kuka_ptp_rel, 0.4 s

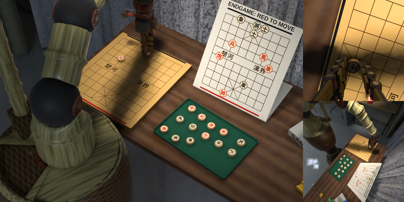R joints -42 54 29 56 0 40 89, 560 483 61, 0 0 -100, -74 -68 0, 28. Torso joints 363. Base. Camera -164 -852 1449, 32 58 -75, 86 -51 -3

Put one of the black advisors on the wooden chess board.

PTP_REL {A1 0.01, A2 1.64, A3 0.00, A4 -0.92, A5 0.01, A6 -0.72, A7 -0.02}
GRIP(0.2)
